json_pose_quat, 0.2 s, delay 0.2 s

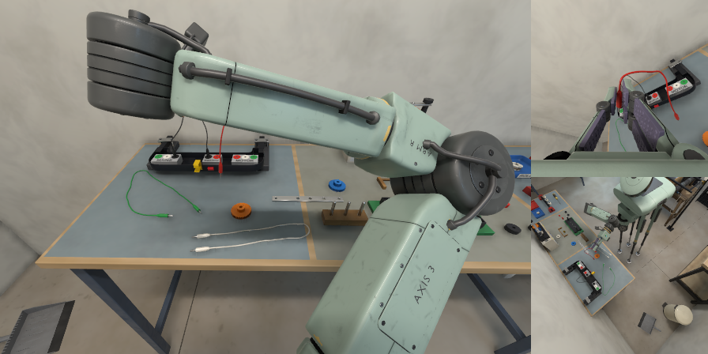R 677 160 321, 93 19 -31, -5 -77 -64, 9. Base. Head 0 38. Camera 242 0 442, 79 0 -61, 0 -100 0
{"arm": {"position": [0.677, 0.160, 0.321], "rotation": [0.266, -0.781, 0.212, -0.524], "gripper": 0.009}, "base": [0.000, 0.000, 0.000], "head": [-0.001, 0.661]}

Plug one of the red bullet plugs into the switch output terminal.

{"arm": {"position": [0.677, 0.160, 0.314], "rotation": [0.265, -0.777, 0.214, -0.529], "gripper": 0.000}}
